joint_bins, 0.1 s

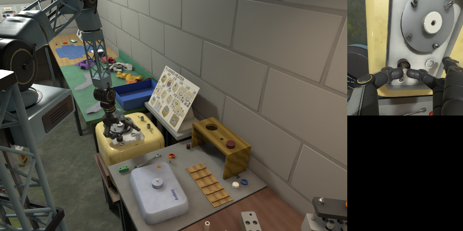R joints -5 71 -6 110 21 -9 24, 615 -84 35, 13 -11 -98, 73 -66 17, 6, tips 0 -16 157, 30 101 174, 0 13 159, -30 107 171. Torso joints 822. Camera -456 -644 878, 83 19 -52, 23 -97 0

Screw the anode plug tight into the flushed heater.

119 130 119 124 153 142 151 0 128 128 128 128 128 128 128 128 128 128 128 128 128
